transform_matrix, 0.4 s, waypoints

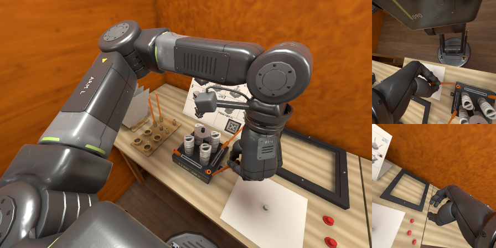R 426 -265 1141, 0 0 -100, 96 -27 0, 20, tips 15 29 124, 24 64 125, 6 64 125, -10 40 66, -21 40 59. L 292 36 1081, 35 29 -89, 68 57 46, 0, tips 15 -41 124, 24 -48 125, 6 -52 125, -10 -41 61, -21 -40 55. Base. Head 30 43. Camera 80 40 1394, 60 37 -71, 50 -86 -2
right matrix: 0.267 0.964 0.000 0.426 0.964 -0.267 0.001 -0.265 0.001 0.000 -1.000 1.141; gripper: 0.020; thumb: 0.015 0.029 0.124; index: 0.024 0.064 0.125; middle: 0.006 0.064 0.125; ring: -0.010 0.040 0.066; little: -0.021 0.040 0.059
left matrix: -0.639 0.684 0.352 0.292 0.769 0.568 0.294 0.036 0.001 0.459 -0.889 1.081; gripper: 0.000; thumb: 0.015 -0.041 0.124; index: 0.024 -0.048 0.125; middle: 0.006 -0.052 0.125; ring: -0.010 -0.041 0.061; little: -0.021 -0.040 0.055
base: 0.000 0.000 0.000
head: 0.530 0.758

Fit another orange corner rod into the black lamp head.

right matrix: 0.267 0.964 0.000 0.426 0.964 -0.267 0.000 -0.265 0.000 0.000 -1.000 1.141; little: -0.022 0.040 0.058
left matrix: -0.640 0.684 0.351 0.312 0.769 0.568 0.294 0.056 0.001 0.458 -0.889 1.047; thumb: 0.015 -0.043 0.124; index: 0.023 -0.047 0.125; middle: 0.006 -0.051 0.124
